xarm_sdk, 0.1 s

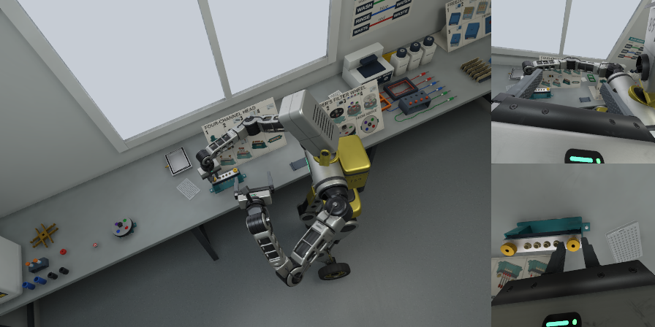R 568 -218 105, 0 0 -100, 92 38 0, 31. L 345 98 559, -5 -97 -25, -100 5 3, 110. Base. Camera 307 735 1629, 4 -55 -83, -98 15 -15
right.set_servo_cartesian([568.2, -218.0, 105.4, -180.0, -0.1, 112.6])
right.set_gripper_position(237)
left.set_servo_cartesian([345.4, 97.7, 559.3, 173.6, -75.5, -86.4])
left.set_gripper_position(850)
base.move(0.0, 0.0, 0.0)

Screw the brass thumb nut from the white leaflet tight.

right.set_servo_cartesian([568.2, -218.0, 105.4, -180.0, -0.1, 139.6])
left.set_servo_cartesian([345.4, 97.8, 559.3, 173.6, -75.5, -86.4])
base.move(-0.2, 0.1, 0.0)
